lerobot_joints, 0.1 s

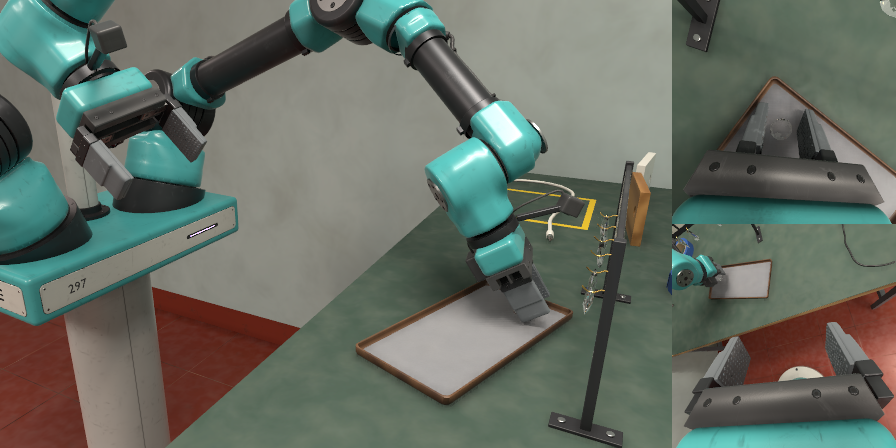R joints -8 4 138 68 -16 115, 439 -234 234, 71 9 -69, -7 -98 -19, 94. L joints -10 62 70 118 -32 65, 798 56 27, 54 10 -84, 18 -98 0, 38. Camera 902 -656 377, -47 82 -34, 87 49 0
{"right_j1.pos": -8.5, "right_j2.pos": 3.7, "right_j3.pos": 137.6, "right_j4.pos": 67.9, "right_j5.pos": -16.4, "right_j6.pos": 114.9, "right_grip.pos": 100, "left_j1.pos": -10.1, "left_j2.pos": 62.2, "left_j3.pos": 69.9, "left_j4.pos": 117.5, "left_j5.pos": -32.1, "left_j6.pos": 64.6, "left_grip.pos": 41}

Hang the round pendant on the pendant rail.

{"right_j1.pos": -8.5, "right_j2.pos": 3.7, "right_j3.pos": 137.6, "right_j4.pos": 67.9, "right_j5.pos": -16.4, "right_j6.pos": 114.9, "right_grip.pos": 100, "left_j1.pos": -10.1, "left_j2.pos": 62.3, "left_j3.pos": 69.9, "left_j4.pos": 117.5, "left_j5.pos": -32.1, "left_j6.pos": 64.7, "left_grip.pos": 23}
